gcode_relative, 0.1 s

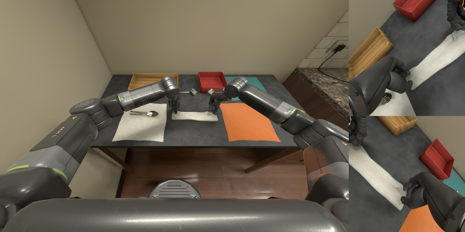R 516 -232 57, -25 0 -97, 95 17 -24, 17, tips 15 31 124, 21 63 126, 4 63 125, -13 63 122, -27 65 109. L 516 -14 58, -24 0 -97, -96 17 24, 17, tips 15 -31 124, 21 -62 125, 4 -63 125, -13 -63 122, -28 -65 109. Base. Head 0 53. Camera 70 -2 592, 60 0 -80, 0 -100 0

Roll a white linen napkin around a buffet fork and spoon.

T1 G91 G1 X-0.5 Y1.2 Z-4.7 A0.0 B-0.2 C0.0 S17.7
T2 G91 G1 X-1.0 Y-1.4 Z-4.5 A0.0 B0.0 C0.0 S17.1
